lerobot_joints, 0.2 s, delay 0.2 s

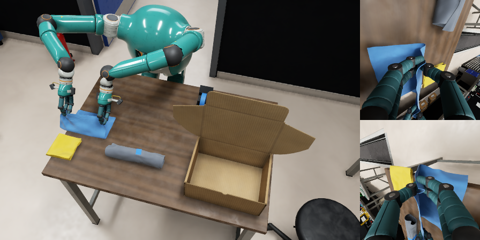R joints 125 87 -92 112 -106 62 59, 619 -284 71, 57 0 -82, -82 -1 -57, 0, tips 0 -4 145, 12 1 145, -12 5 148. L joints 144 29 -103 84 -98 63 91, 619 -89 71, 57 -6 -82, 82 3 57, 0, tips 0 4 145, 12 0 146, -12 -4 147. Torso joints 350. Base. Camera 1321 470 1184, -58 -15 -80, -25 97 1
{"right_j1.pos": 125.3, "right_j2.pos": 87.1, "right_j3.pos": -91.8, "right_j4.pos": 111.6, "right_j5.pos": -106.2, "right_j6.pos": 61.6, "right_j7.pos": 59.2, "right_grip.pos": 0, "right_thumb_x.pos": 0.0, "right_thumb_y.pos": -4.4, "right_thumb_z.pos": 145.2, "right_index_x.pos": 11.5, "right_index_y.pos": 0.7, "right_index_z.pos": 145.1, "right_middle_x.pos": -11.5, "right_middle_y.pos": 4.9, "right_middle_z.pos": 148.5, "left_j1.pos": 143.6, "left_j2.pos": 29.5, "left_j3.pos": -103.2, "left_j4.pos": 84.1, "left_j5.pos": -98.2, "left_j6.pos": 63.1, "left_j7.pos": 91.2, "left_grip.pos": 0, "left_thumb_x.pos": 0.0, "left_thumb_y.pos": 3.7, "left_thumb_z.pos": 144.6, "left_index_x.pos": 11.5, "left_index_y.pos": 0.3, "left_index_z.pos": 145.9, "left_middle_x.pos": -11.5, "left_middle_y.pos": -3.6, "left_middle_z.pos": 147.3, "t1.pos": 350.2, "forward.pos": 0.0, "left.pos": 0.0, "turn_left.pos": 0.0}

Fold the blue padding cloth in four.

{"right_j1.pos": 120.9, "right_j2.pos": 90.8, "right_j3.pos": -92.5, "right_j4.pos": 120.6, "right_j5.pos": -118.4, "right_j6.pos": 57.9, "right_j7.pos": 69.1, "right_grip.pos": 0, "right_thumb_x.pos": 0.0, "right_thumb_y.pos": 21.0, "right_thumb_z.pos": 129.4, "right_index_x.pos": 11.5, "right_index_y.pos": -16.7, "right_index_z.pos": 135.0, "right_middle_x.pos": -11.5, "right_middle_y.pos": -20.7, "right_middle_z.pos": 133.7, "left_j1.pos": 143.8, "left_j2.pos": 28.7, "left_j3.pos": -106.1, "left_j4.pos": 92.5, "left_j5.pos": -107.7, "left_j6.pos": 63.1, "left_j7.pos": 104.3, "left_grip.pos": 0, "left_thumb_x.pos": 0.0, "left_thumb_y.pos": -21.1, "left_thumb_z.pos": 128.6, "left_index_x.pos": 11.5, "left_index_y.pos": 19.3, "left_index_z.pos": 135.1, "left_middle_x.pos": -11.5, "left_middle_y.pos": 18.4, "left_middle_z.pos": 134.7, "t1.pos": 350.2, "forward.pos": 0.0, "left.pos": 0.0, "turn_left.pos": 0.0}
